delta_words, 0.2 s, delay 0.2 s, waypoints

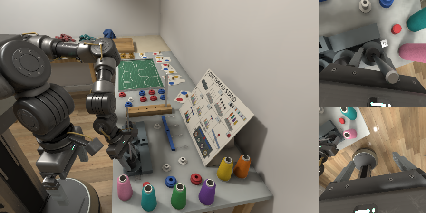R -207 408 280, 0 100 0, -4 0 -100, 110. L -114 635 507, 40 91 -14, -34 0 -94, 52. Base. Camera 675, 0 57 82, 100 -1 0

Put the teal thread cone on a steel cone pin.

R up 1 L up 15 tipaway 0 B500500500
